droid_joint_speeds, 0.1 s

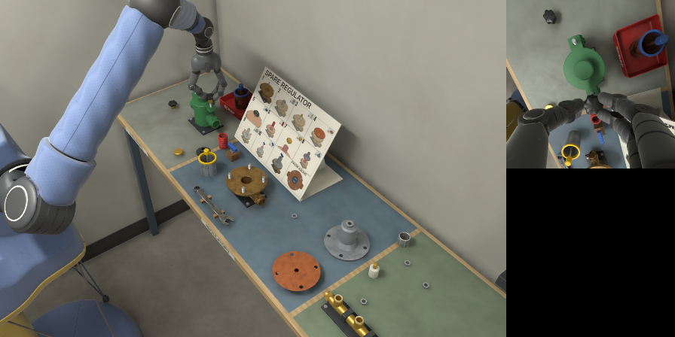R joints 134 3 -143 90 -39 44 -151, 834 10 179, 0 0 -100, 84 -54 0, 21, tips 0 -22 175, 15 22 177, -15 22 177. Torso joints 566. Base. Camera -140 -1196 1233, 51 52 -68, 70 -72 -2

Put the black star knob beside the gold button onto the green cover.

[-0.10, 0.05, 0.11, -0.02, -0.16, -0.09, -0.08, 0.96, 0.000, 0.000, 0.000, 0.000, 0.000, 0.000, 0.000, 0.000, 0.000, 0.009, 0.000, 0.000, 0.00]
